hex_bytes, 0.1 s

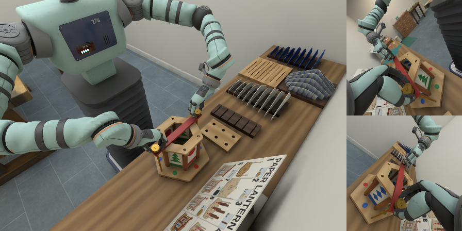R -93 488 305, 3 100 1, 91 -3 42, 22, tips 13 21 105, 21 56 106, 5 56 106. L 61 488 462, 0 100 0, 71 0 71, 23, tips 13 -20 105, 20 -56 105, 5 -56 106. Base. Camera 689, -5 74 67, 100 7 0

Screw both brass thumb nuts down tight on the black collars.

800800800800800800E928008197F17FC7E57F180080A7F2800800800800800800E6A8007CF7FD8017E38028007E87FE800800800
